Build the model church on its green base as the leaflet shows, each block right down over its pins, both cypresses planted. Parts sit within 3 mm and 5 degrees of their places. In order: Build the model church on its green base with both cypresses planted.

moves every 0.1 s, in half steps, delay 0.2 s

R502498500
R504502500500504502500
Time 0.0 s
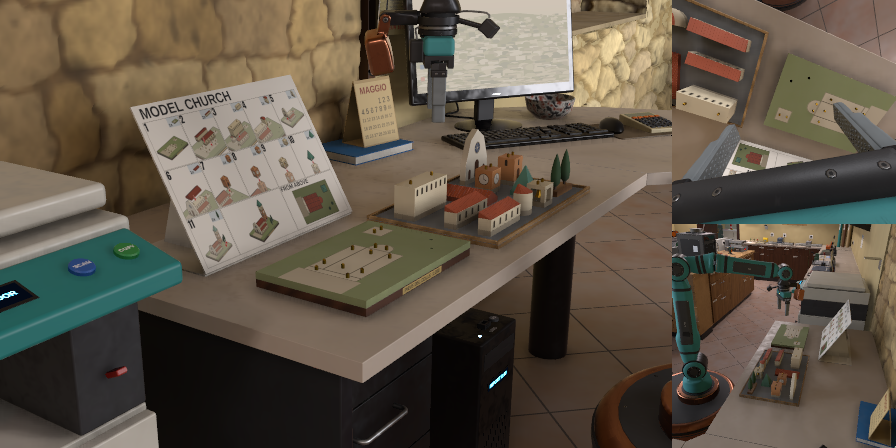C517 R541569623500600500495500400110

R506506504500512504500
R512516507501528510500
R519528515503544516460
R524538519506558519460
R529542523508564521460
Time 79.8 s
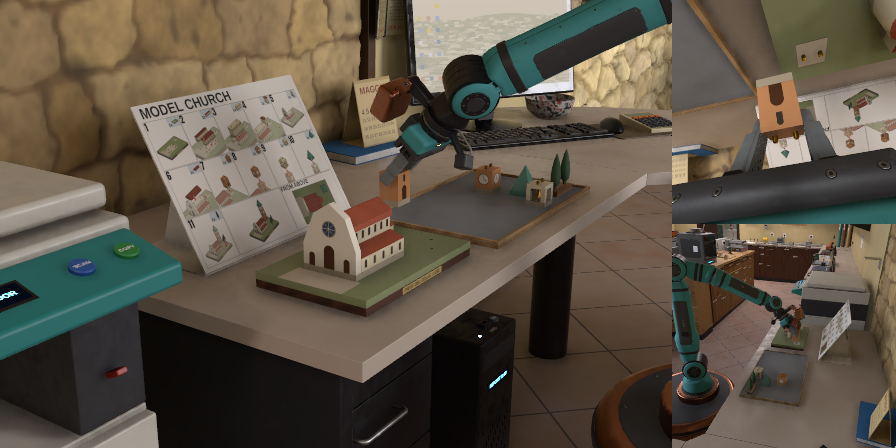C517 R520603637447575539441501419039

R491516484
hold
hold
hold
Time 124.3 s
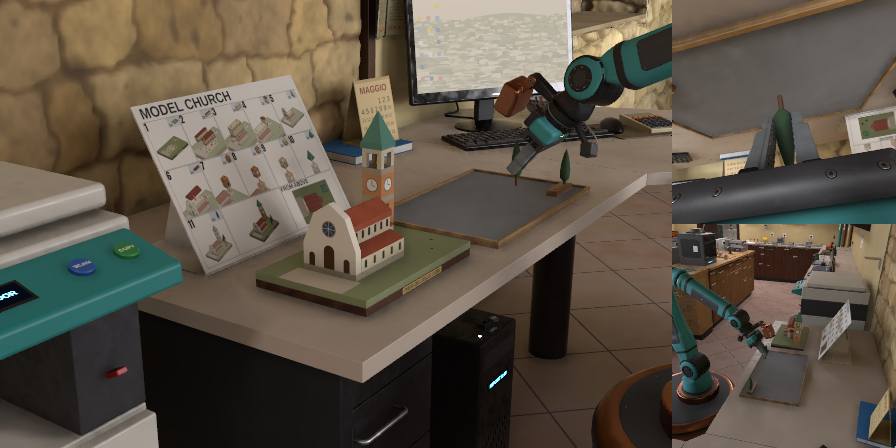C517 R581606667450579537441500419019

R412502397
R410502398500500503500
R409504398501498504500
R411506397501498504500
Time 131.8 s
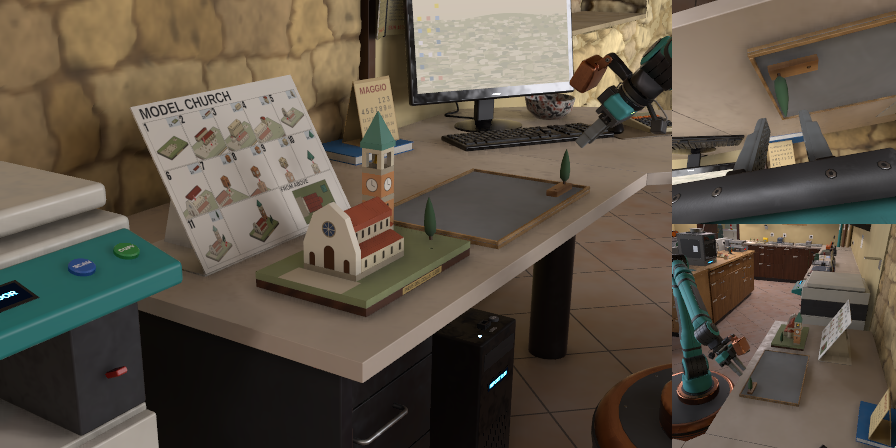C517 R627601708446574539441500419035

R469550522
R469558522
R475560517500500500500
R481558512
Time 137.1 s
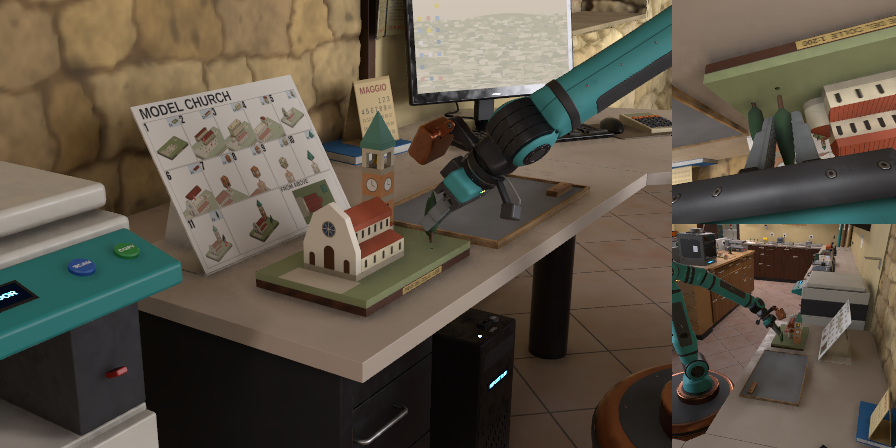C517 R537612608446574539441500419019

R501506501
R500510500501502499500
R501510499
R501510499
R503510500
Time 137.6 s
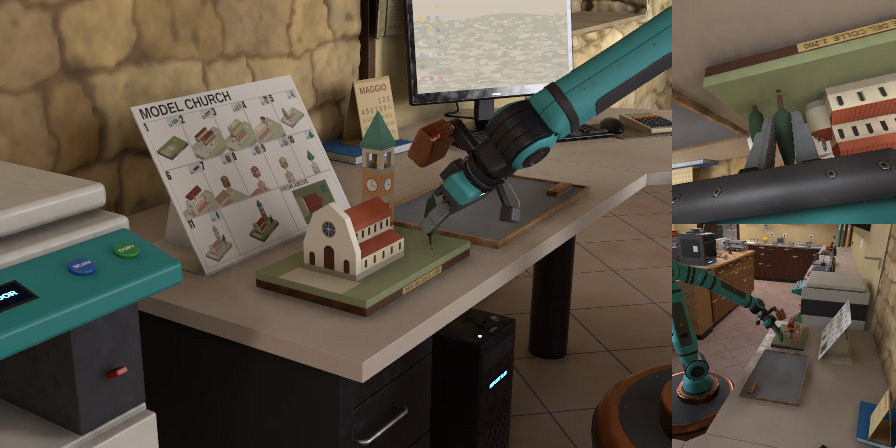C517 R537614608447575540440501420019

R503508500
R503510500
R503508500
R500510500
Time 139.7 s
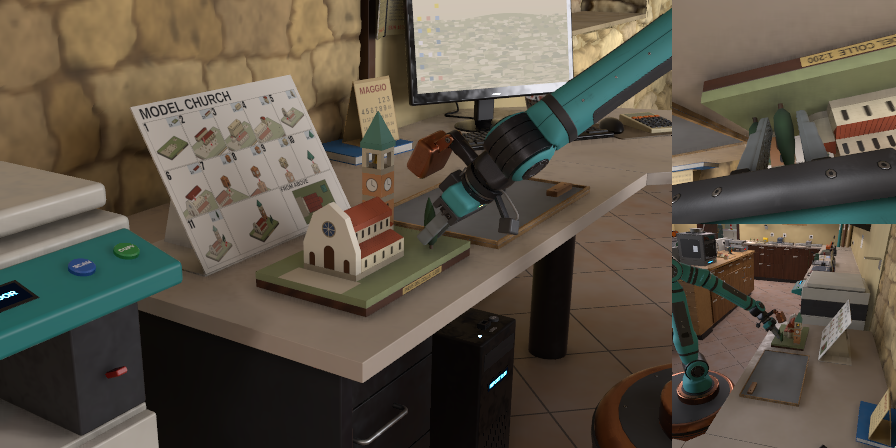C517 R537618608447575540440501420030

R531484477
R545474467
R563458456
R570448449
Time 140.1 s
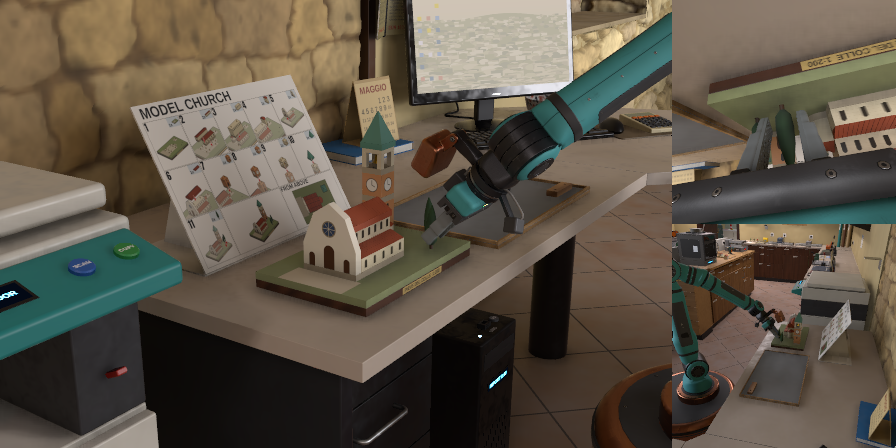C517 R540617605447574540440501420030

R572442451
R564444455
R553450463
R541458471
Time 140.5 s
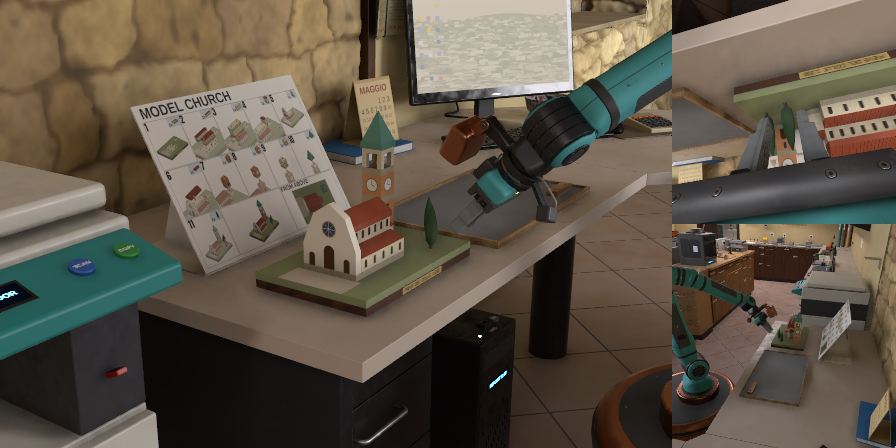C517 R550609598447574541440501420030

R528468480
R518478487
R510488493
hold
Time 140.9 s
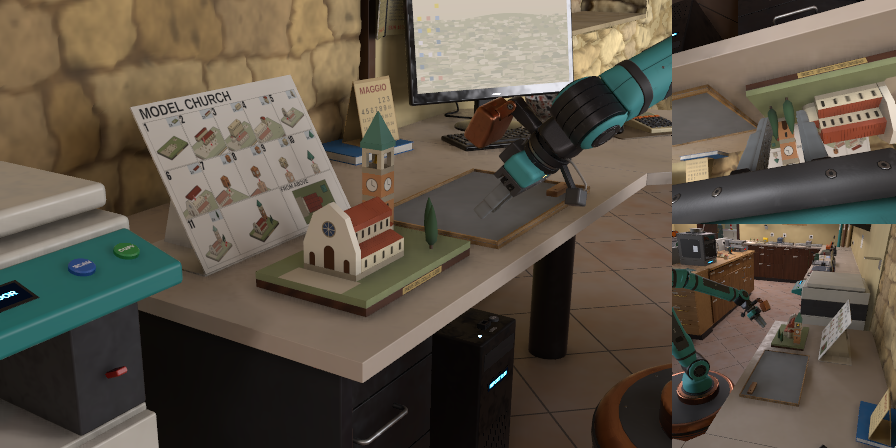C517 R558601592447574540440501420030

hold
hold
hold
hold
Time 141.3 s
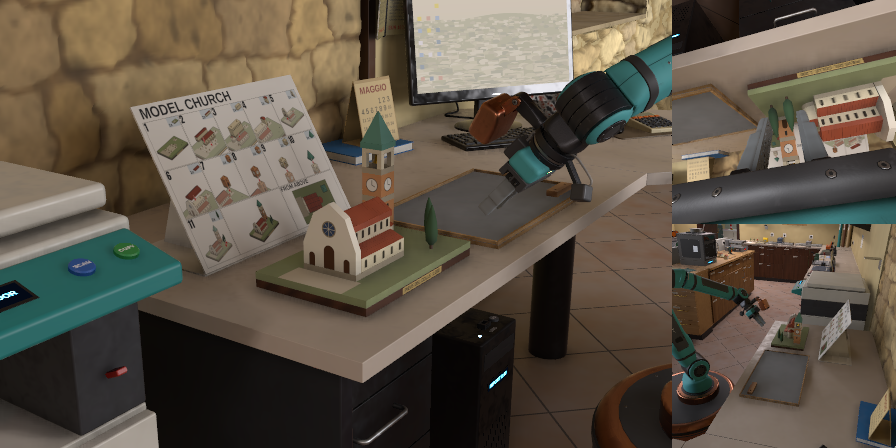C517 R559600592447575540440501420030

hold
hold
hold
hold
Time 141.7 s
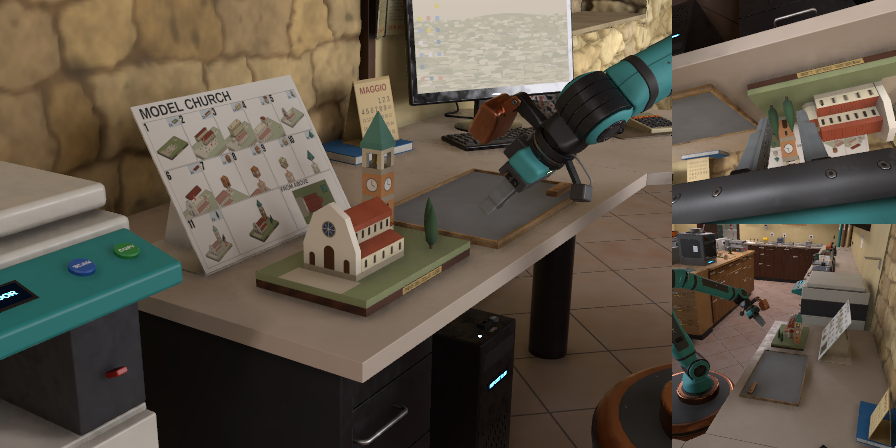C517 R559600592447575540440501420030

hold
hold
hold
hold
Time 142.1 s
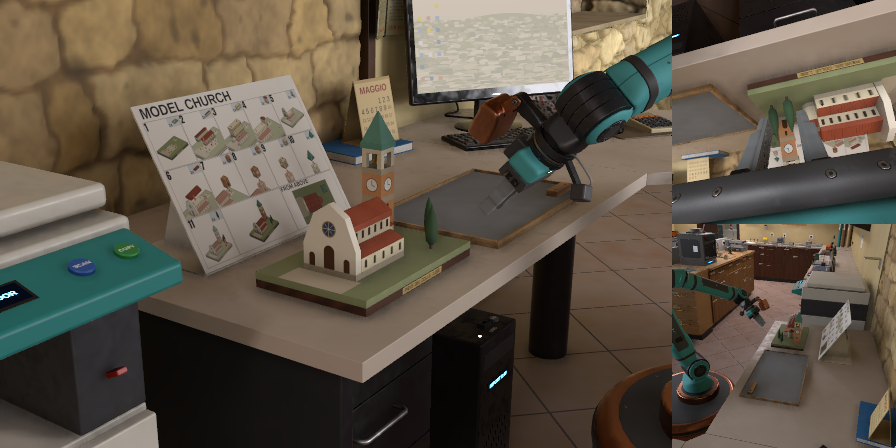C517 R559600592447575540440501420030

done
